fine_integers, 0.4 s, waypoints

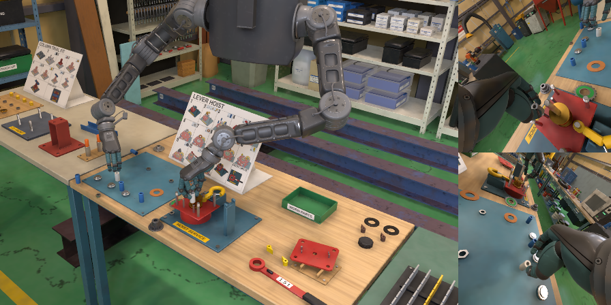R 342 -426 66, 0 1 -100, 73 68 1, 28, tips 15 25 124, 21 68 125, 4 69 125, -12 69 122. L 477 -35 118, 0 1 -100, -66 75 1, 9, tips 15 -34 124, 24 -57 126, 6 -58 125, -10 -43 56. Base. Camera 1636 538 947, -83 -32 -46, -37 93 2
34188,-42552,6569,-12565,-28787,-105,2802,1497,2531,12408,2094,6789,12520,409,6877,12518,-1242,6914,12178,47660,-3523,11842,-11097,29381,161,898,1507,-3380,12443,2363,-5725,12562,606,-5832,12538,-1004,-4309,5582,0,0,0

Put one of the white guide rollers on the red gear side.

34186,-42549,6569,-12565,-28787,-105,2766,1508,2430,12410,2093,6803,12543,408,6871,12548,-1246,6940,12183,47516,-3310,11268,-11098,29382,159,0,1525,-4545,12108,2225,-5097,12353,568,-5271,12295,-1001,-4221,5575,-3,-6,1
